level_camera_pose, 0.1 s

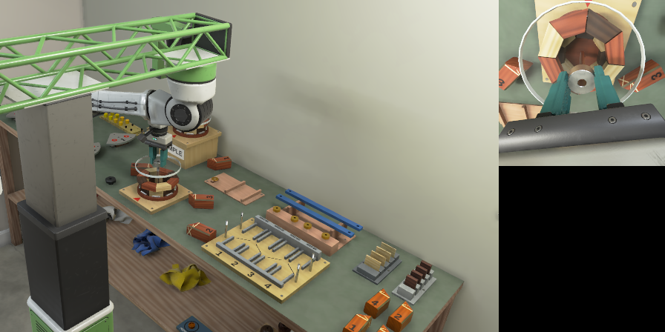R -261 976 1776, 0 100 0, -91 0 41, 36. Base. Camera 1126, 5 48 88, 100 -10 0
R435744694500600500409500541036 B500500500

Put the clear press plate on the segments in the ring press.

R435745694500600500409500541028
